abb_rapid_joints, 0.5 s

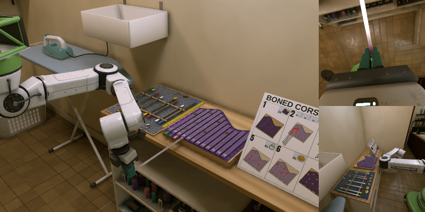R joints 22 85 96 119 -72 -93 60, 432 -375 41, 20 -8 -98, -36 -93 0, 10. Torso joints 329. Base. Camera -269 -798 752, 81 34 -48, 38 -93 -3
MoveAbsJ [22.0,85.1,96.2,118.9,-71.7,-93.3,59.9], vmax, fine, tool0;
g_MoveTo 9.8;
Set_torso [329.1];
Set_base [0.0,0.0,0.0];

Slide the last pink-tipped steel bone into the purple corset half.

MoveAbsJ [19.4,85.9,96.0,115.6,-72.1,-91.5,65.6], vmax, fine, tool0;
g_MoveTo 0.0;
Set_torso [328.0];
